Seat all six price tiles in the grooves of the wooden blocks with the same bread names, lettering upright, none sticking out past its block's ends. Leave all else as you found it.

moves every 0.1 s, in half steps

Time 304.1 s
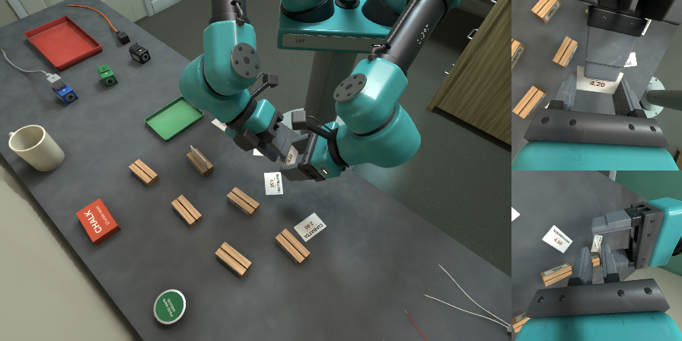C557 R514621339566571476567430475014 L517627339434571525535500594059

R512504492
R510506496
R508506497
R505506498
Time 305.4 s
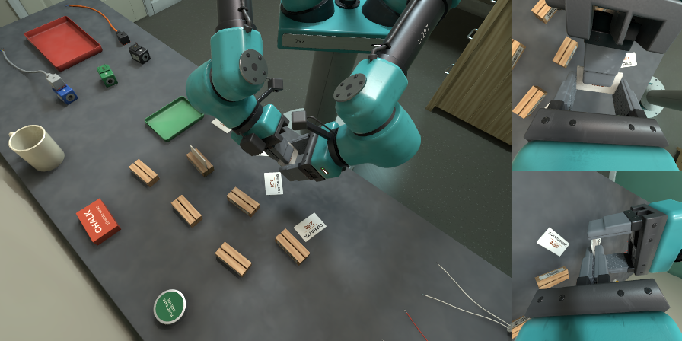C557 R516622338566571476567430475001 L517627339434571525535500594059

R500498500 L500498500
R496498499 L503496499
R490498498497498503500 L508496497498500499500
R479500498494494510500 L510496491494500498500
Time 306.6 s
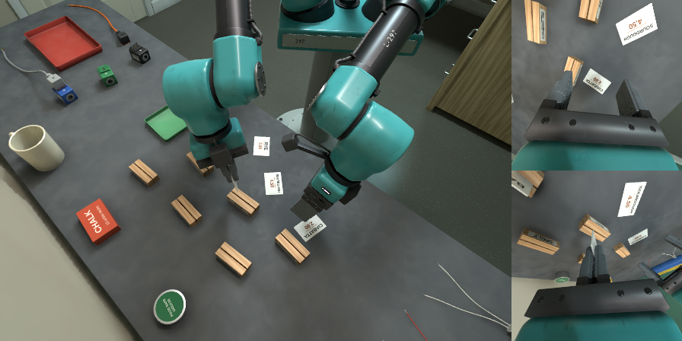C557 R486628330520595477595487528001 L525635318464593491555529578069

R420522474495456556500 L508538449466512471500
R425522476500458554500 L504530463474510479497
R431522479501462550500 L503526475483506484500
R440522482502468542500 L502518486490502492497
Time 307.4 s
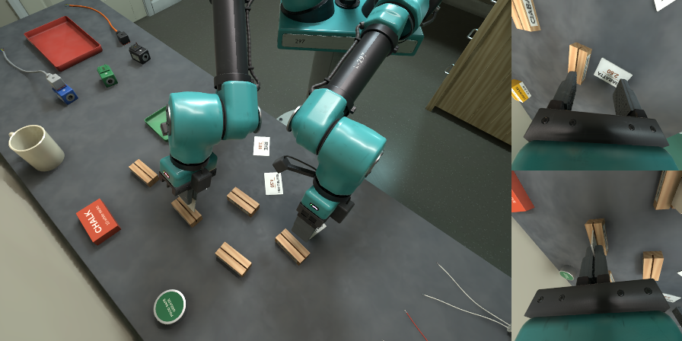C557 R463636323478595479570530565001 L526643310477595476565533569057

R496508499
L500498500500500500497
hold
L500500500500500500497
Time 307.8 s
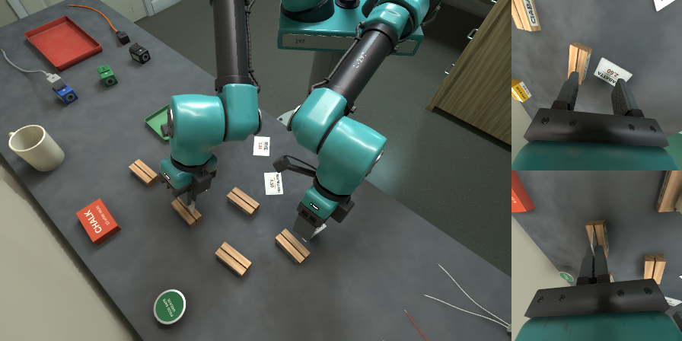C557 R463637323477595479569531565001 L526642310478595476565533569051

hold
L500500500500500500497
hold
L500500500500500500497
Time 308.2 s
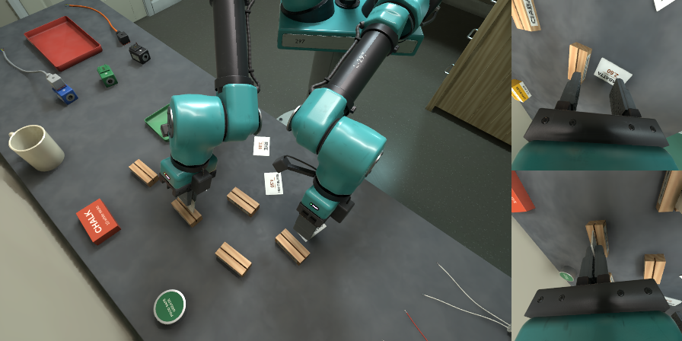C557 R463637323477595479569531565001 L526642310478595476565533569045

hold
L500502500500500500497
hold
hold
hold
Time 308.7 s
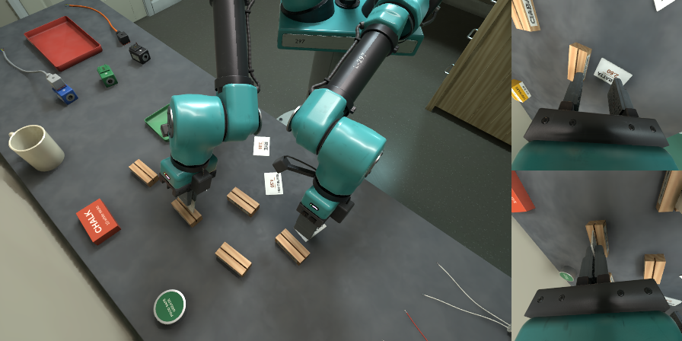C557 R463637323477595479569531565001 L526643310478595476565533569042

R500504494 L500508500500500500472
R500508489499498497500 L499516502
R499510493 L499524502
R499508497 L497526501
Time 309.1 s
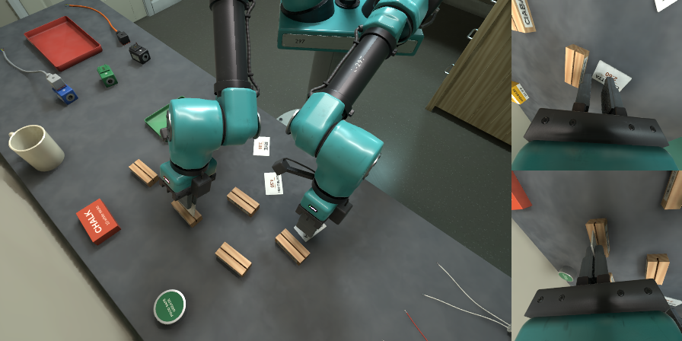C557 R463639322478595478569531565001 L526646310478595476565533569016

R500510500 L500526500
R500508500 L500522500
R500506500 L500518500
R500506500 L500512500
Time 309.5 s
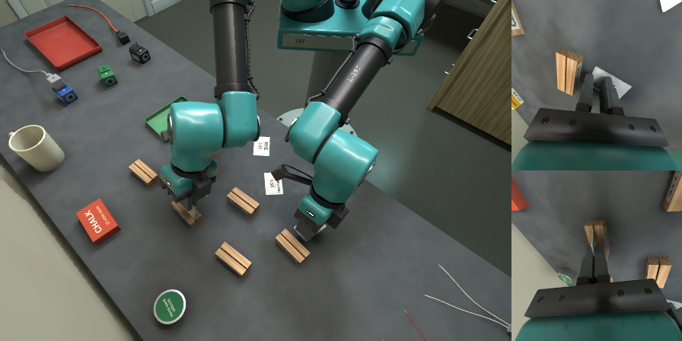C557 R463640322478595478569531565001 L526651310478595477565532569014

L500506500
R501504503 L501506503
R499504502504502495500 L506506507
R500504500511502489500 L512506513
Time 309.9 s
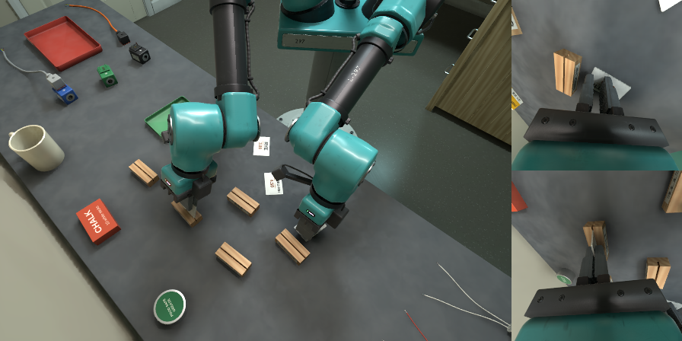C557 R463641322479596479570529565001 L526651311477594476565533569014

R497502497518500483500 L520506521
R495502496520500478500 L526508526
R496506494522500477500 L529508531
R498508495522498479500 L530508534
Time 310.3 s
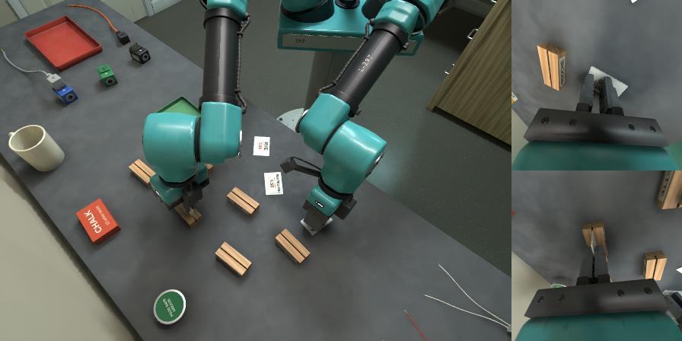C557 R462642321494600494573509568001 L531651316477594476565533569014

R499508497512498486500 L529508531
R499506497504500495500 L526508528
L518508520
R500504500 L510506513
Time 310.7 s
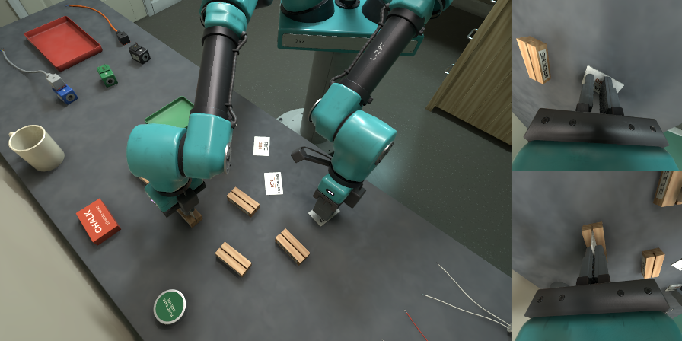C557 R462643321500600500573500569001 L537651321477594476565533568014

L506506507503502497500
L501502503505504493540
L499496504509508489540
L496490505513514484540
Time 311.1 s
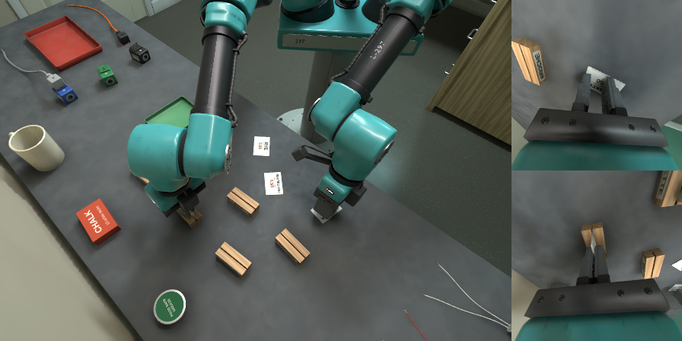C557 R462643321500600500573500569001 L537650323481596480569527568026

L494486504515516480540
L494482504517516479537
L497482503516516481500
L499484504515514484500
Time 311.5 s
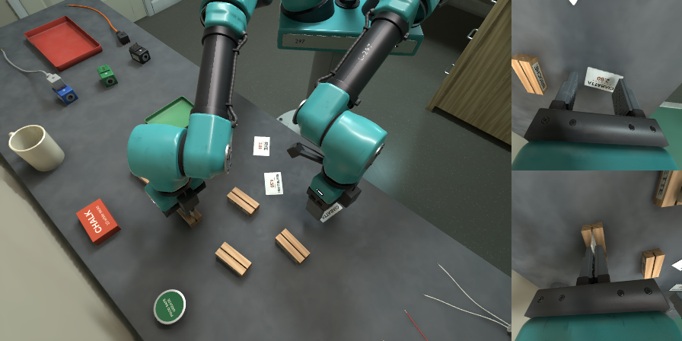C557 R462643321500600500573500569001 L536647323494600494579508560062

L499490504511510489500
L499494502507504494500
L499496502503502497500
hold
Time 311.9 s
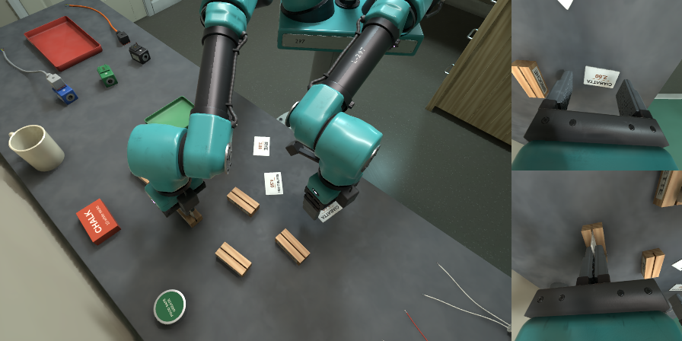C557 R462643321500600500573500569001 L536645324500600500582500557072

hold
hold
L501502498
hold
hold
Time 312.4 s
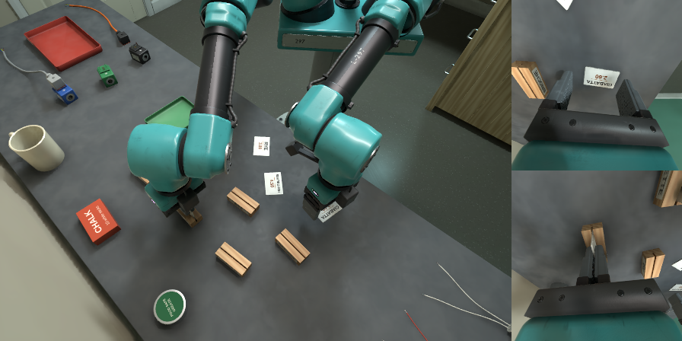C557 R462643321500600500573500569001 L536646324500600500582500557072

hold
L501502503
L503506503
L507510505501500498500
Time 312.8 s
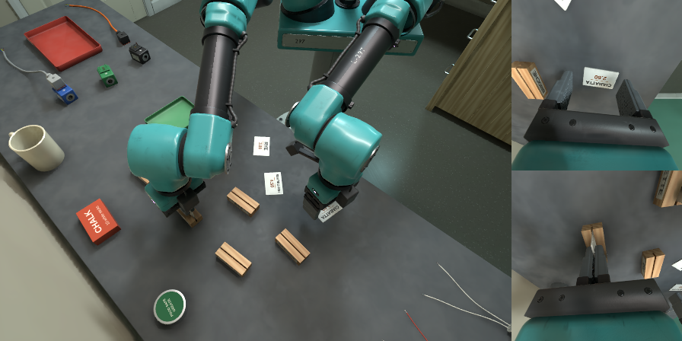C557 R462643321500600500573500569001 L537646324500600500582500557072

L507516505
L505518504
L504520501502500501500
L502516501
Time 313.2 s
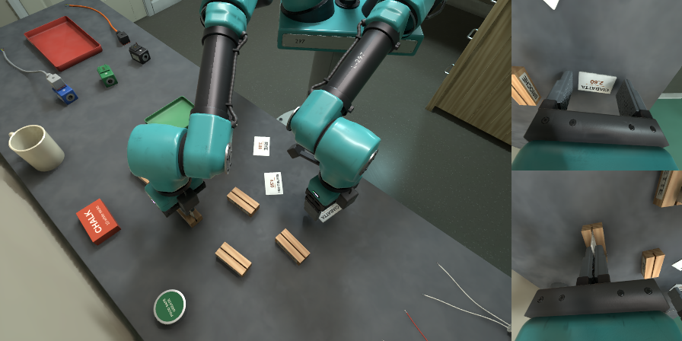C557 R462643321500600500573500569001 L538650325500600501582499557072

L500516500500500500497
L500512500
L500508500500498500497
L500504500
